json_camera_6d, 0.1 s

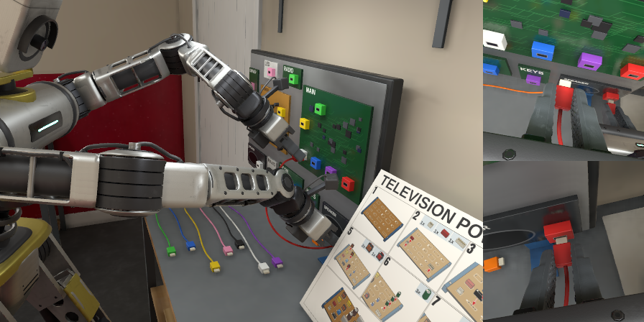R 196 168 823, 66 57 49, 35 33 -87, 17. L 121 -17 863, 65 58 48, 35 33 -88, 17. Base. Camera 524, 1 -94 -35
{"right": {"position": [0.196, 0.168, 0.823], "rotation": [0.664, -0.748, -0.017, 0.355, 0.335, -0.873], "gripper": 0.017}, "left": {"position": [0.121, -0.017, 0.863], "rotation": [0.671, -0.742, -0.012, 0.349, 0.329, -0.878], "gripper": 0.017}, "base": [0.000, 0.000, 0.000]}

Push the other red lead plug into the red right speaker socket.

{"right": {"position": [0.201, 0.167, 0.825], "rotation": [0.660, -0.751, -0.019, 0.355, 0.334, -0.873], "gripper": 0.000}, "left": {"position": [0.121, -0.017, 0.863], "rotation": [0.671, -0.741, -0.012, 0.348, 0.329, -0.878], "gripper": 0.000}, "base": [0.000, 0.000, 0.000]}
